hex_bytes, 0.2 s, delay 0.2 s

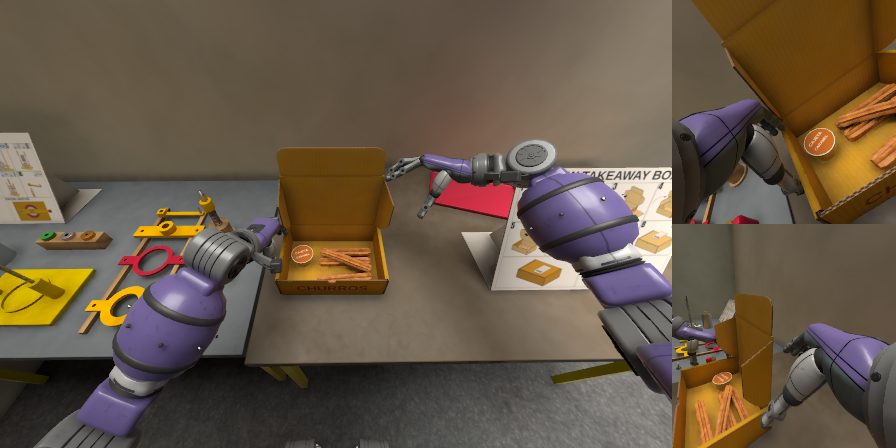R 160 341 396, -61 78 -11, -57 -34 75, 96, tips 15 -12 123, 21 101 126, 4 106 125, -12 107 122. L -144 461 326, 6 98 17, -8 18 -98, 85, tips 15 3 124, 21 -97 125, 4 -97 126, -12 -97 122. Base. Head -1 48. Camera 1321, 0 75 66, 100 0 0

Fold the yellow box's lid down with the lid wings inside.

8BF8448918067FD7DB000800800800800800800800800800800800800800800800800800800442800800800800800800800800800800800800800800800800800
